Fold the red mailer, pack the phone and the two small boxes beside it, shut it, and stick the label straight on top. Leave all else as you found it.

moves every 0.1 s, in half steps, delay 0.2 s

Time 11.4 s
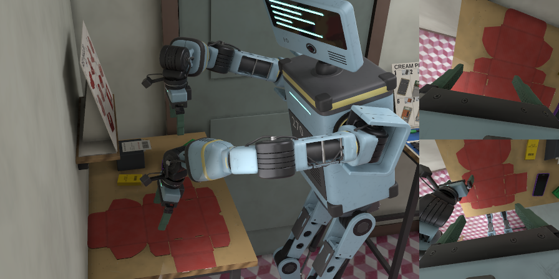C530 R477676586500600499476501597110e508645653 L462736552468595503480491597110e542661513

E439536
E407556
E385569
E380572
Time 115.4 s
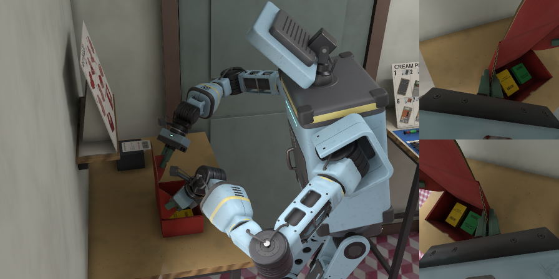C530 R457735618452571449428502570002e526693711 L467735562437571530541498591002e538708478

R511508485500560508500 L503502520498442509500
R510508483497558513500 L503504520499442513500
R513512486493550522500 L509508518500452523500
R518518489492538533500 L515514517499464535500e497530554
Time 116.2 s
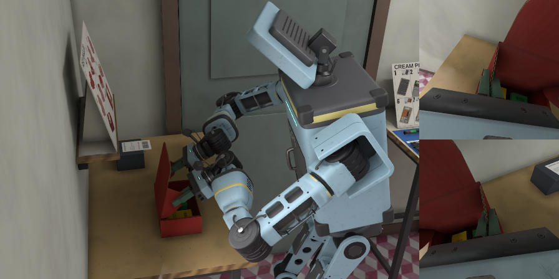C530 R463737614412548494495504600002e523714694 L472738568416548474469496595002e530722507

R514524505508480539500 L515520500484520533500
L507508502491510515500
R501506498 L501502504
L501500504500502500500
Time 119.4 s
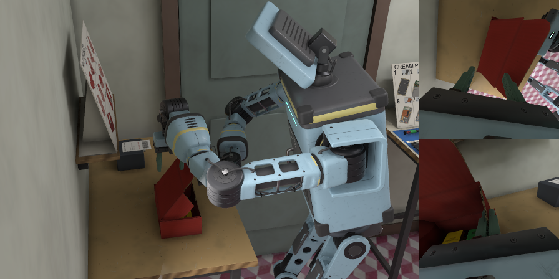C530 R467743615402512482483502598002e532721699 L469713584493600505597505525062e511681514

hold
L498500500500500500500
hold
hold
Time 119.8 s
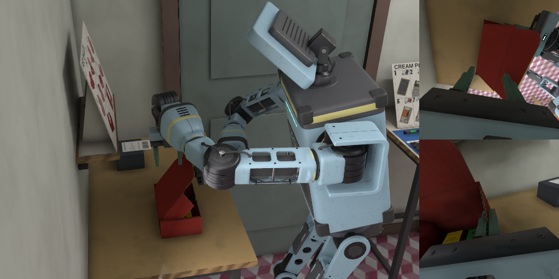C530 R467743615402512483483502598002e532721700 L468713589500600500598500518062e509675526

hold
hold
L520514499
L541530500e504512474
L546544503e503508472
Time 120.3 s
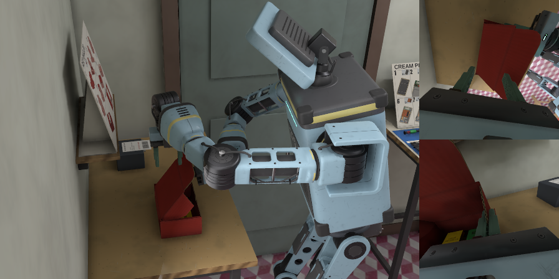C530 R467743615402512482483502598002e532721700 L468713589500600500598500519062e509675526

L538548505e503514481
L530556505e503528489
L519558501e502532493
R496498501 L504552499e503526497
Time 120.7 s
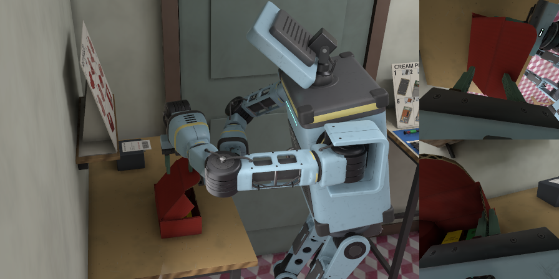C530 R468743615402511482483501598003e532721699 L477722590500600500598500519062e510678521

L493546498500500500496
L487534497
L487532497
L489520499498500500500
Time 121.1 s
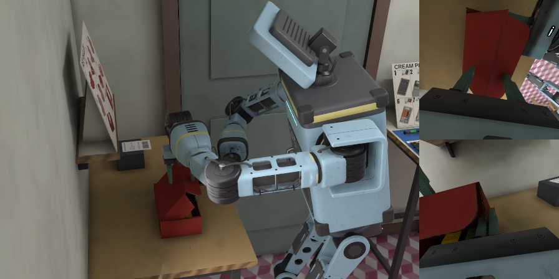C530 R467743615402512482482501598002e532721699 L477731590500600501598500519062e511683520

hold
L498504499499500502495
R501498498499500502514
L498504499500500500496
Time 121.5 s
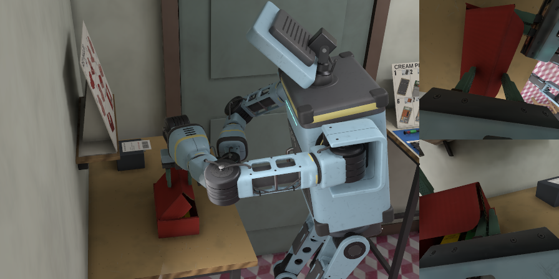C530 R467743615402513484484501599002e532720699 L476734590501600500598499519058e511685521

hold
L498504499500500500496
hold
L498504500500500500496
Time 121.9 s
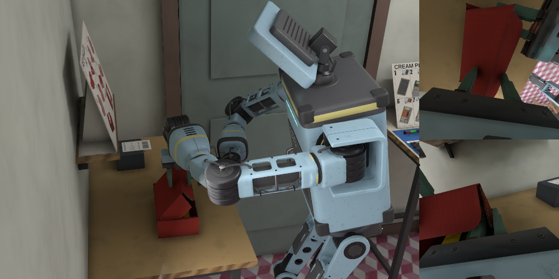C530 R467743615402512484484501599016e532720699 L476733590500600500598500519050e511684521

hold
L500504500500498500496
hold
hold
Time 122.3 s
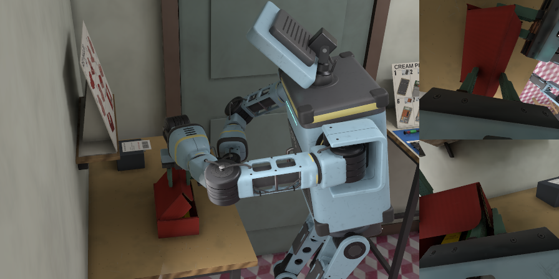C530 R467743615402512484484501599016e532721699 L475733589500600500598500518047e511684521

R506498500
R533494506 L500506500500500498497
R561490511
R573488519e526502529
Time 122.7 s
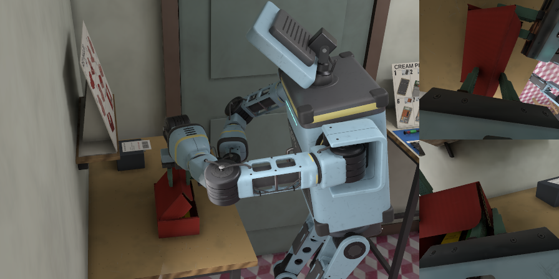C530 R468743615402512484484501599016e532721699 L476733590500600500598500518046e511684521

R566488531500500500514e526494537 L500510500499498504500
R523492560e529472557 L502512500498498515500
R480492585e533450572 L506516500496498526500
R444478587498500500500e523438566 L509518502493500531500
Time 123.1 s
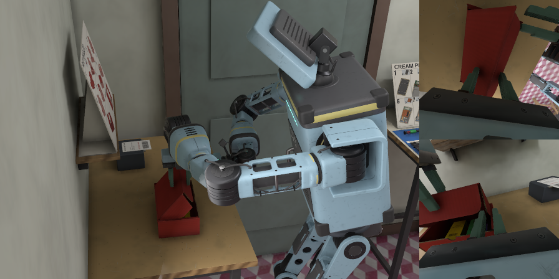C530 R482741620402512483483501599023e537721705 L476734590498600500598502518044e511685521

R440476563e511448545 L507516502494500526500
R464484530 L502510500
R489494507 L498504499
hold
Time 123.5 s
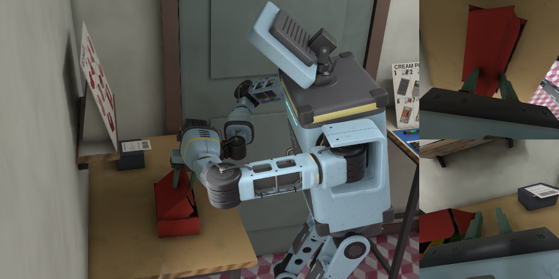C530 R471737636402512483483501599030e542710717 L478736590479598496596521518043e511685518

R500500500 L500500500500500500500
hold
hold
hold
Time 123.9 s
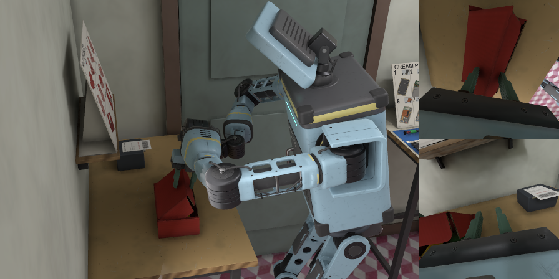C530 R471736636402512483483501599030e542709718 L478736590479598496596521518044e511685518

hold
L496514499498502515500
L494526501495504528500
L499534502494504534500
L505536503494504534508
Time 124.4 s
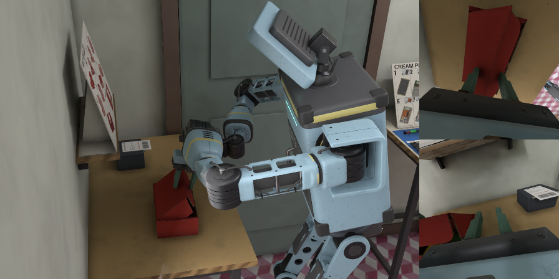C530 R471736636402512483483501599030e542709718 L478737590475597496595525517043e511685518

L513540503495502530500
L517542504496502526500
L515536502498502515500
hold
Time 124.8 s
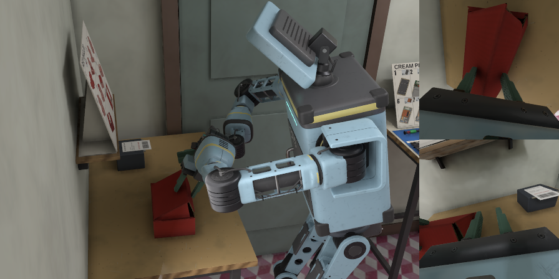C530 R471736636402512483483501599030e542709718 L479743591450586492585551514055e512688518

L511532501
hold
hold
L504524501499502494500
L500516498498504499500
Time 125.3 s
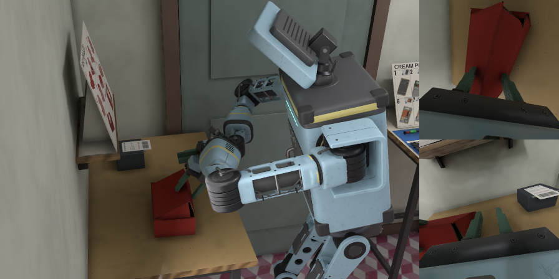C530 R471737636402512483483501599030e542709718 L479744591443582491581558514056e512689519

L498512499
L496506499
L496502499498502500500
L494498500499502504500
L491496498500502506496
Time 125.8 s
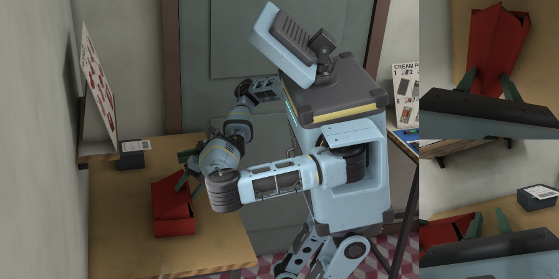C530 R471737636402512483483501599030e542709718 L479743591443582492581558512055e512689519

L489492499498500509500
L489494499497500511496e499488504
L491496498499500513500e499490504
L496502499499500511496
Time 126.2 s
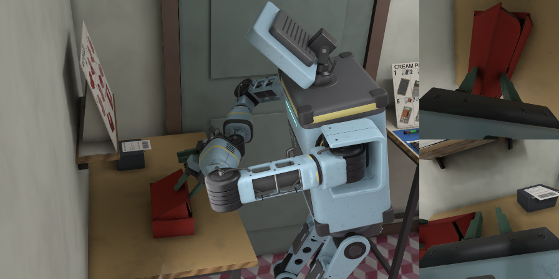C530 R471736636402512483483501599030e542709718 L478742590440580492579560511050e512688519

L498508499498500507500
L502512500498500509500
L502516500499500513500
L504520501498500515497
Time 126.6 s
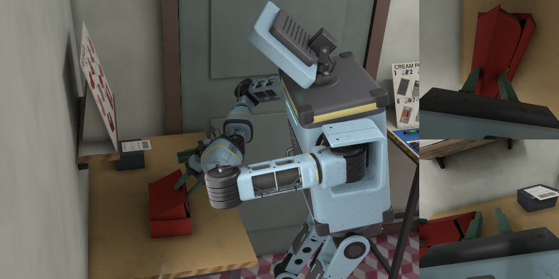C530 R471736636402512483483501599030e542709718 L477742590434574490573567510042e511687520

L506524500497502513500
L502512500498502509500
hold
hold
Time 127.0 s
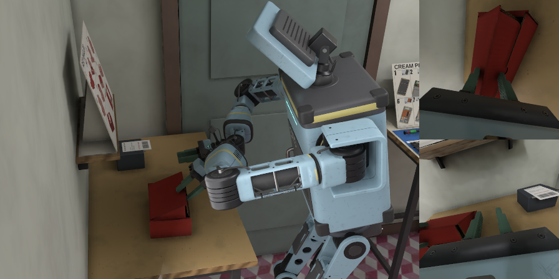C530 R471736636402512483483501599030e542709718 L477744590427567489567574510041e512690521

R500500500 L500500500501500496500
L502500500503500479500
L506502500505500462503
L509504502505500455500
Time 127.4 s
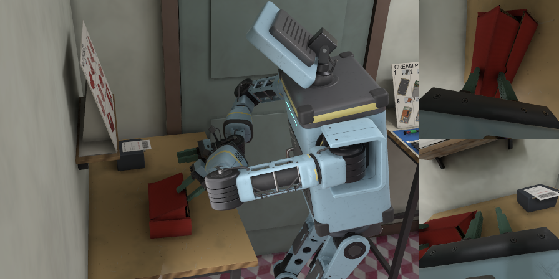C530 R471736636402512483483501599030e542709718 L477745590426566490566575509040e512690521

L509506502507500453507
L511508501506500451500
L511508501506500451505
L511512501507500453500
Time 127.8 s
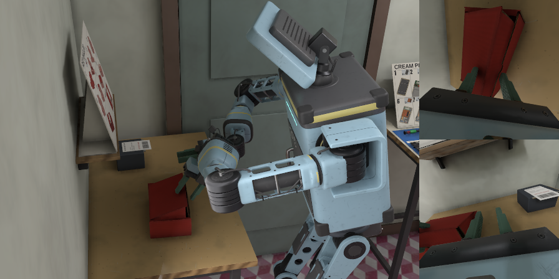C530 R471736636402512483483501599030e542709718 L479745591449586493585551512050e512689518

L509514502505500455506
L507518502504500460500
L504524501503500464503
L502526500502500477500e501510512
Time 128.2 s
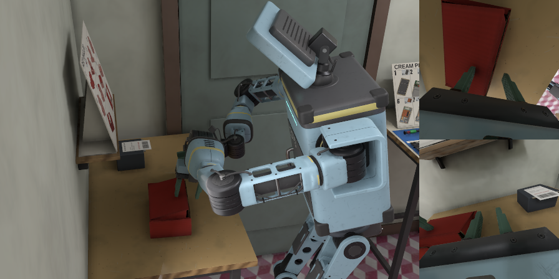C530 R471736636402512483483501599030e542709718 L481747591481598498597519513061e512690518

L500524498501500487500
L498514499
hold
hold
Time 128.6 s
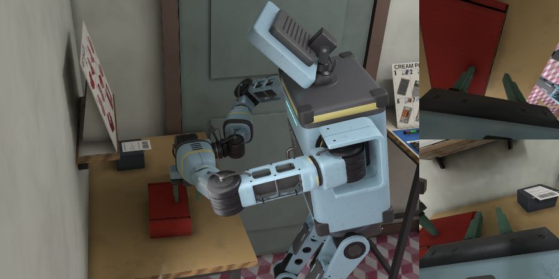C530 R471736636402512483483501599030e542709718 L482750591499600500599501513064e513693520

R490498525525494502500 L482472488498500500496
R482496550549486504500 L461444475
R478494561559484504500 L433440457500500500496
R480496561561484503500 L413456444500500500500
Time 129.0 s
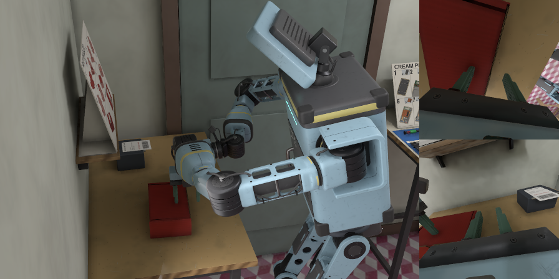C530 R471736638402513482482494598030e543707719 L481750590500600500599500513060e512692520

R478496561559484504500e525444535 L401460436500500500496
R476496562559484504500 L409464441
R475498562559484504500 L443478463500500502496
R473500565559484504500
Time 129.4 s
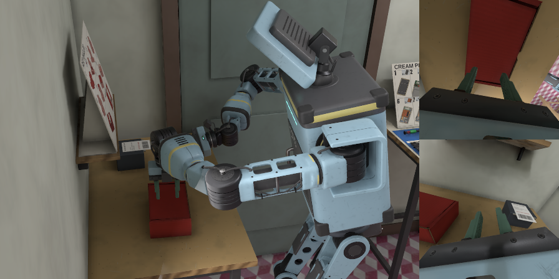C530 R466735651404518478472453583030e548695728 L464738579501600500599499513052e511685518

R471504565559484504500 L500500500498500500496
R467506566559484504500
R463508567559484504500 L500500500500500500496
R462510570559484504500
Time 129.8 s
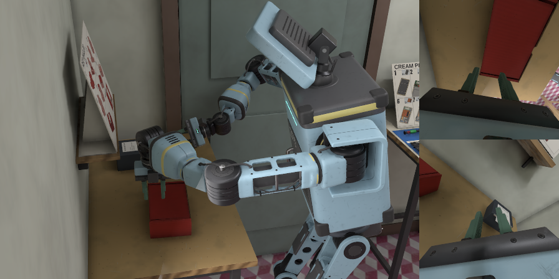C530 R460735664406525476466421551030e554687733 L457736574500600500599500513044e511683519

R463510567557486504500e499478502 L500502500500500500496
R467510558550486504500
R477506539533490502500 L500500502500500500496
R488506519516496500500 L500500500
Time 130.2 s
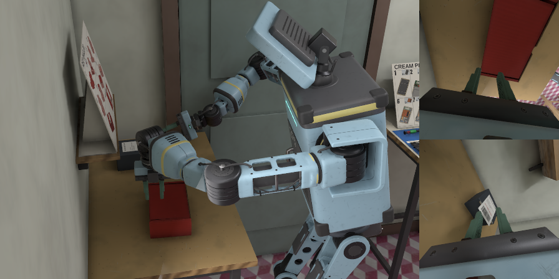C530 R453737677408531477465407515030e556683734 L456735574500600500599500513036e511683519

R496502507506500500500 L500500500500500500496
hold
hold
hold
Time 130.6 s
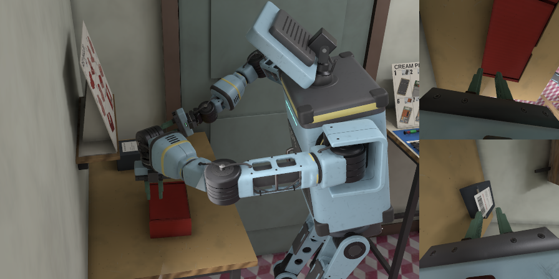C530 R448738684408534479467406493030e555682734 L456736574500600500599500513028e511683519

R496518501499500511496
R493534504496500524500e496550491
R491544506493500529495
R484538504493500529500
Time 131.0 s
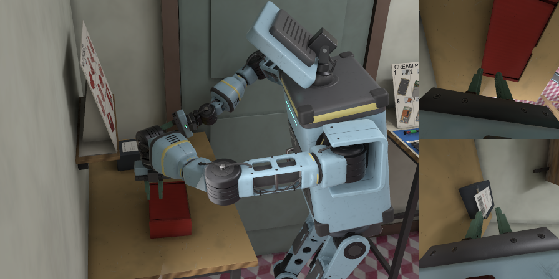C530 R448740684407529479472404493026e554683733 L457736574500600500599500513028e511683519

R477528498494500526500
R474520494497500519500
R471510493499500511500
R471504493500500506500
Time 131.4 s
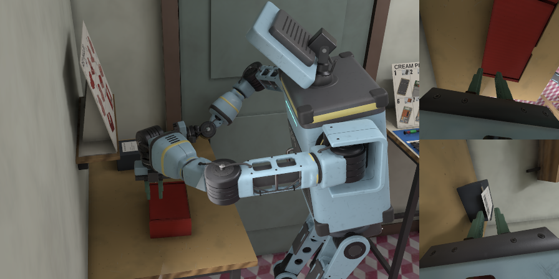C530 R444748685403509478491400498024e551695729 L456736574500600500599500513028e511683519

R474502494500500502476
R483502496500500500500
hold
hold
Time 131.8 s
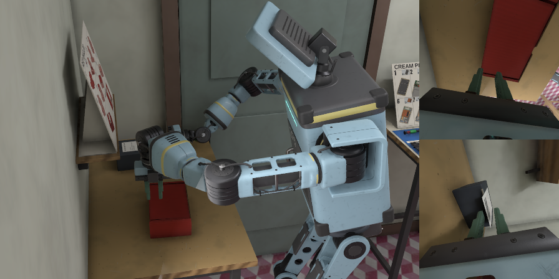C530 R439749683403505478495400499023e546699726 L456736574500600500599500513028e511683519

hold
hold
R507486502
R513468503
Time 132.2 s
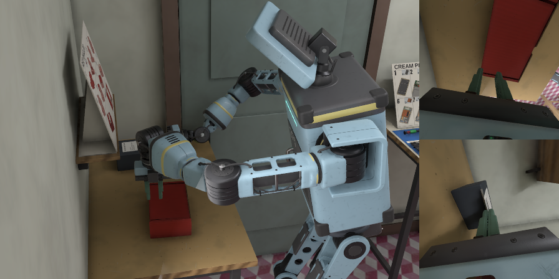C530 R438749683403505478495400499000e546699725 L456736574500600500599500513028e511683519

R524444498
R531432486
R538446447500502500500
R544474406e491498496
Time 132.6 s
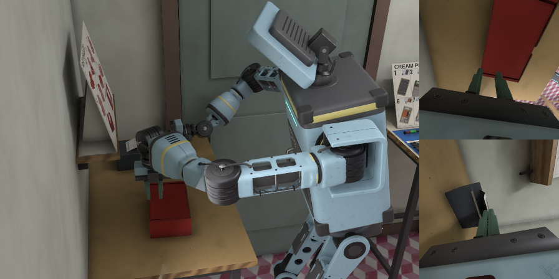C530 R441740683403505478495400499000e549696728 L456736574500600500599500513028e511683519

R547492385500502500500e471514483
R545496383500504500500e462526472
R547498383500504500500e458536463
R547498383e453540454
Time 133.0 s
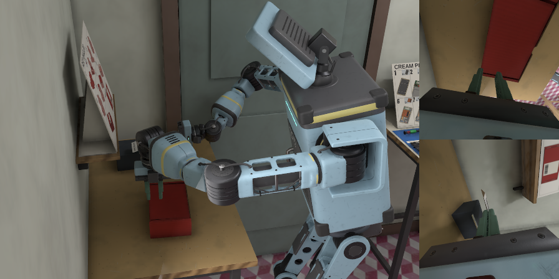C530 R450734667402505479495400499000e549694729 L456736574500600500599500513028e511683519

R547500383500502500500e449548445
R545500383500504500500e446554433
R540504381500504502500e444558419
R534508380500504502500e447560406
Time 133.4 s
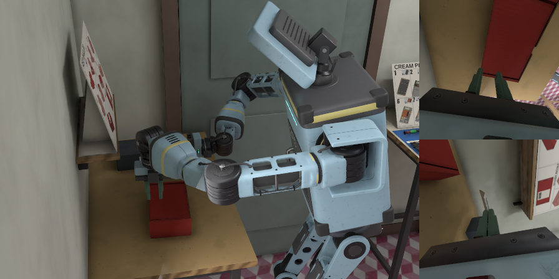C530 R462734639402506482494400499000e539702719 L457736574501600500599499513028e511683519

R529514379e455560396
R529516379500502500500e462558390
R527514386500504500500e470552390
R524514399e480544398
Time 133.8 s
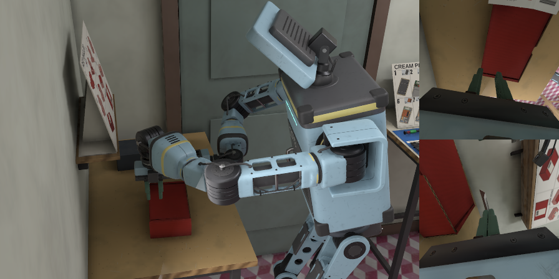C530 R469736613401505485495400499000e528715700 L456736574500600500599500513028e511683519

R516508432e491526432
R508504467e497510466
R503502489
R500502498500500500500
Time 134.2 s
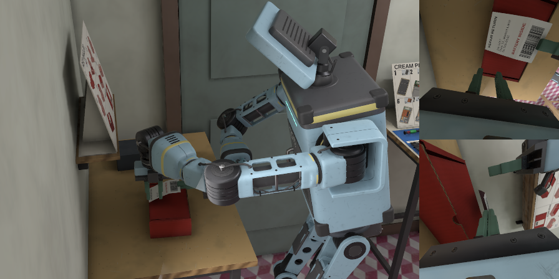C530 R474739595401505487495400499000e524724679 L456736574500600500599500513028e511683519

R500502500
hold
hold
R509518504 L490514534
R516534506 L479528565
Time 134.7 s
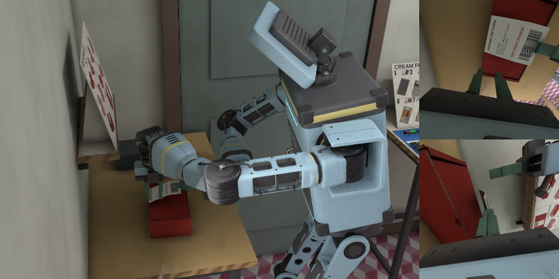C530 R474739594401505487495400499000e524725678 L456736574500600500599500513028e511683519

R515540509 L476536583
R508530506 L476534576499500502500
R504518501 L484540551
L492546525
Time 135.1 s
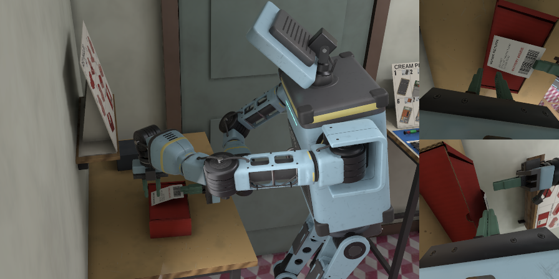C530 R476744595401505487495400499000e526727678 L453741585501600500599499513028e510685534

L496542507
L499532502
L500520500
L500508500
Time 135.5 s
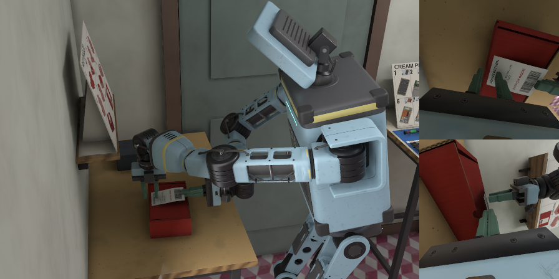C530 R477747595401505487495400499000e527728678 L451750592501600500599499513028e512688546

R500500500
hold
hold
R500500500500500500510
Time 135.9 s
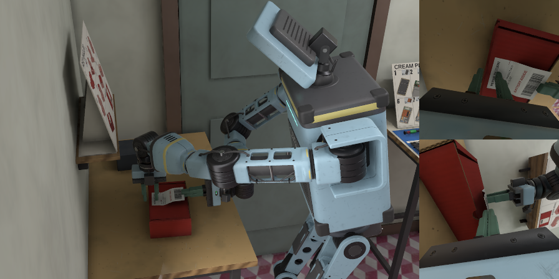C530 R477747595401505487495400500000e527728678 L451751592500600500599500513028e512689547

R500500500500500500509
hold
hold
R511498501
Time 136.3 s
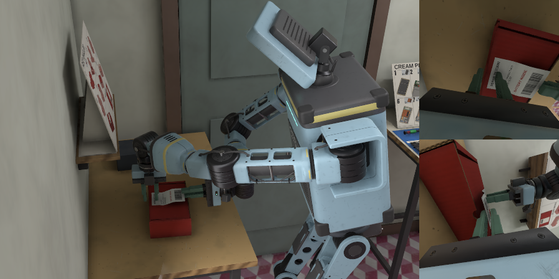C530 R477747595401505487495400500009e527728678 L451751592500600500599500513028e512689547

R536496505e505504505
R557492514e510506514
R559486528e515504525
R546478552e517494549 L511500501e494496477
